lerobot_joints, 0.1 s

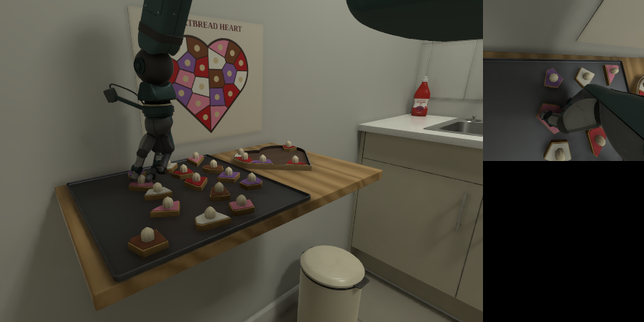R joints -13 68 86 26 68, 557 151 21, -34 49 -80, 46 -65 -60, 0, tips 48 36 121, 20 43 118, 5 40 64. Torso joints 841. Base. Camera 26 406 234, 68 -68 -30, -71 -71 -1
{"j1.pos": -12.8, "j2.pos": 67.6, "j3.pos": 86.5, "j4.pos": 25.7, "j5.pos": 67.7, "grip.pos": 0, "thumb_x.pos": 47.7, "thumb_y.pos": 35.8, "thumb_z.pos": 120.7, "index_x.pos": 20.1, "index_y.pos": 43.4, "index_z.pos": 118.0, "middle_x.pos": 5.1, "middle_y.pos": 40.0, "middle_z.pos": 64.3, "t1.pos": 840.9, "forward.pos": 0.0, "left.pos": 0.0, "turn_left.pos": 0.0}

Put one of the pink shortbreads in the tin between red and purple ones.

{"j1.pos": -12.8, "j2.pos": 67.2, "j3.pos": 86.8, "j4.pos": 25.9, "j5.pos": 67.8, "grip.pos": 0, "thumb_x.pos": 45.4, "thumb_y.pos": 36.3, "thumb_z.pos": 121.2, "index_x.pos": 20.2, "index_y.pos": 43.6, "index_z.pos": 117.7, "middle_x.pos": 5.1, "middle_y.pos": 40.1, "middle_z.pos": 64.3, "t1.pos": 840.9, "forward.pos": 0.2, "left.pos": 0.0, "turn_left.pos": 0.0}
